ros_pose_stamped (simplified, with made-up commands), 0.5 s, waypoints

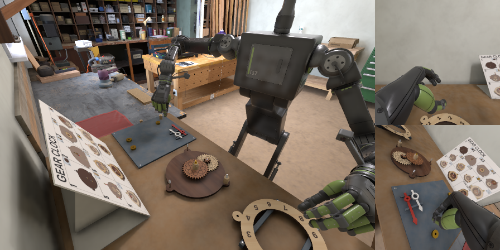R 398 -321 942, -1 1 -100, 89 46 -1, 0, tips 15 41 124, 17 51 126, 6 44 73, -10 40 64, -21 39 58. L 564 307 1022, 60 -55 -58, -78 -24 -58, 45, tips 15 -17 124, 24 -77 125, 7 -77 125, -10 -40 66, -21 -39 60. Base. Camera 886 252 1362, -63 -55 -54, -67 75 2
right_pose: {position: {x: 0.3983, y: -0.3209, z: 0.9421}, orientation: {x: -0.522, y: -0.853, z: 0.000, w: 0.005}}
right_gripper: {position: 0.0000}
right_thumb: {thumb_x: 0.0150, thumb_y: 0.0406, thumb_z: 0.1244}
right_index: {index_x: 0.0171, index_y: 0.0511, index_z: 0.1256}
right_middle: {middle_x: 0.0059, middle_y: 0.0437, middle_z: 0.0725}
right_ring: {ring_x: -0.0100, ring_y: 0.0403, ring_z: 0.0643}
right_little: {little_x: -0.0213, little_y: 0.0388, little_z: 0.0579}
left_pose: {position: {x: 0.5640, y: 0.3071, z: 1.0222}, orientation: {x: -0.641, y: 0.617, z: -0.456, w: 0.010}}
left_gripper: {position: 0.0448}
left_thumb: {thumb_x: 0.0151, thumb_y: -0.0172, thumb_z: 0.1245}
left_index: {index_x: 0.0238, index_y: -0.0771, index_z: 0.1252}
left_middle: {middle_x: 0.0065, middle_y: -0.0769, middle_z: 0.1249}
left_ring: {ring_x: -0.0103, ring_y: -0.0399, ring_z: 0.0656}
left_little: {little_x: -0.0214, little_y: -0.0392, little_z: 0.0595}
base: {forward: 0.0000, left: 0.0000, turn_left: 0.000}

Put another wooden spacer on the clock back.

right_pose: {position: {x: 0.3988, y: -0.3209, z: 0.9619}, orientation: {x: -0.522, y: -0.853, z: 0.000, w: 0.005}}
right_gripper: {position: 0.0165}
right_thumb: {thumb_x: 0.0150, thumb_y: 0.0241, thumb_z: 0.1241}
right_index: {index_x: 0.0155, index_y: 0.0697, index_z: 0.1253}
right_middle: {middle_x: 0.0059, middle_y: 0.0437, middle_z: 0.0736}
right_ring: {ring_x: -0.0099, ring_y: 0.0402, ring_z: 0.0659}
right_little: {little_x: -0.0213, little_y: 0.0388, little_z: 0.0586}
left_pose: {position: {x: 0.5639, y: 0.3071, z: 1.0223}, orientation: {x: -0.642, y: 0.617, z: -0.456, w: 0.010}}
left_gripper: {position: 0.0445}
left_thumb: {thumb_x: 0.0151, thumb_y: -0.0176, thumb_z: 0.1240}
left_index: {index_x: 0.0238, index_y: -0.0766, index_z: 0.1253}
left_middle: {middle_x: 0.0065, middle_y: -0.0770, middle_z: 0.1249}
left_ring: {ring_x: -0.0104, ring_y: -0.0400, ring_z: 0.0658}
left_little: {little_x: -0.0217, little_y: -0.0388, little_z: 0.0603}
